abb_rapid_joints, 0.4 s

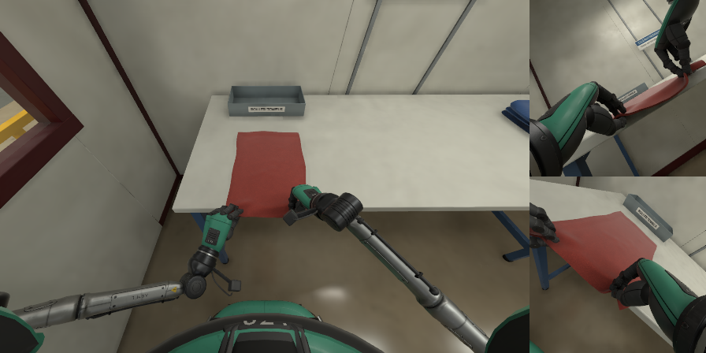R joints 3 33 -30 124 12 -63 31, 411 -94 820, 6 12 -99, 96 25 9, 0, tips 14 43 124, 23 52 126, 5 57 124, -10 43 56, -22 42 51. L joints 24 50 -86 105 -89 -61 133, 404 85 809, 79 -32 -53, -51 14 -85, 4, tips 15 -33 125, 24 -53 126, 6 -52 126, -10 -40 66, -21 -39 60. Torso joints 290. Base. Head 0 46. Camera 114 0 1340, 64 0 -77, 0 -100 0
T_ROB_R: MoveAbsJ [2.8,32.5,-30.4,123.6,11.6,-63.0,31.4], vmax, fine, tool0;
T_ROB_R: g_MoveTo 0.0;
T_ROB_R: Set_thumb [14.2,42.9,124.3];
T_ROB_R: Set_index [23.4,52.1,125.9];
T_ROB_R: Set_middle [5.1,56.7,123.9];
T_ROB_R: Set_ring [-10.0,43.2,56.0];
T_ROB_R: Set_little [-21.9,41.8,50.9];
T_ROB_L: MoveAbsJ [24.5,50.0,-85.7,104.7,-89.2,-61.5,132.7], vmax, fine, tool0;
T_ROB_L: g_MoveTo 4.1;
T_ROB_L: Set_thumb [15.5,-33.3,124.5];
T_ROB_L: Set_index [24.3,-53.1,125.9];
T_ROB_L: Set_middle [6.2,-51.7,125.9];
T_ROB_L: Set_ring [-9.7,-40.2,66.0];
T_ROB_L: Set_little [-21.0,-39.1,59.6];
Set_torso [290.1];
Set_base [0.0,0.0,0.0];
Set_head [-0.1,45.8];

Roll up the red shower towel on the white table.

T_ROB_R: MoveAbsJ [2.7,32.5,-30.4,123.6,11.6,-63.0,31.5], vmax, fine, tool0;
T_ROB_R: Set_thumb [21.5,85.3,97.4];
T_ROB_R: Set_index [17.7,28.8,113.8];
T_ROB_R: Set_middle [4.8,38.2,113.9];
T_ROB_R: Set_ring [-10.2,43.1,55.7];
T_ROB_R: Set_little [-21.5,41.8,50.9];
T_ROB_L: MoveAbsJ [24.1,50.4,-85.8,105.1,-89.6,-61.8,132.7], vmax, fine, tool0;
T_ROB_L: g_MoveTo 0.0;
T_ROB_L: Set_thumb [15.4,-42.4,123.5];
T_ROB_L: Set_index [23.3,-47.1,124.3];
T_ROB_L: Set_middle [5.9,-45.5,124.5];
T_ROB_L: Set_ring [-9.8,-40.2,66.0];
T_ROB_L: Set_little [-21.5,-38.8,59.2];
